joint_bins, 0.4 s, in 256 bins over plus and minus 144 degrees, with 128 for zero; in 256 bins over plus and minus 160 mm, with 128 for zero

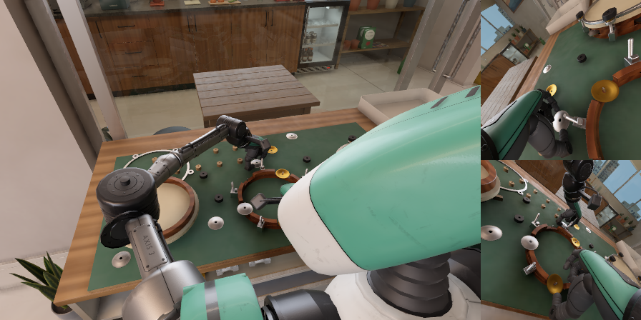R joints 122 24 -93 134 67 -102 117, 420 2 43, 1 0 -100, 99 -17 1, 32, tips 16 15 108, 16 79 108, 6 44 74, -10 41 65, -22 40 58. L joints 113 27 -97 77 96 -49 -3, 679 5 5, -1 0 -100, -61 79 0, 23, tips 16 -21 106, 17 -72 107, 6 -44 71, -10 -40 63, -22 -39 57. Torso joints 113. Base. Camera 53 202 569, 75 -17 -64, -23 -97 -1

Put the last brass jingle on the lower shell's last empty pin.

128 134 128 124 126 135 115 85 128 128 128 128 128 128 128 128 128 128 128 128 128 128 128 131 128 129 128 130 125 128 18 128 125 128 128 130 128 128 128 125 128 128 126 129 127 126 128 128 128 128
